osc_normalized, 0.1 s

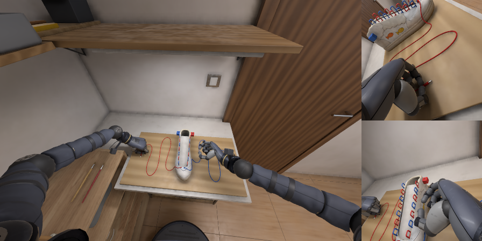R 474 -57 1002, 7 86 -50, 100 -9 -2, 5, tips 17 32 106, 18 61 108, 6 44 74, -10 40 66, -21 39 60. L 512 283 867, 0 0 -100, -8 100 0, 0, tips 18 -36 105, 20 -52 107, 7 -43 65, -10 -41 57, -21 -40 52. Base. Camera 131 6 1558, 71 6 -70, 8 -100 0

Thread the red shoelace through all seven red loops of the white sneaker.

[0.000, 0.000, 0.000, 0.000, 0.000, 0.000, 0.89, 0.000, 0.000, 0.000, 0.000, 0.000, 0.000, 0.000, 0.000, 0.000, 0.000, 0.000, 0.000, 0.000, 0.000, 0.000, -0.002, -0.001, 0.009, 0.000, 0.000, 0.000, 1.00, 0.000, 0.000, 0.000, 0.000, 0.000, 0.000, 0.000, 0.000, 0.000, -0.006, -0.007, -0.007, 0.000, 0.000, 0.000, 0.000, 0.000, 0.000]
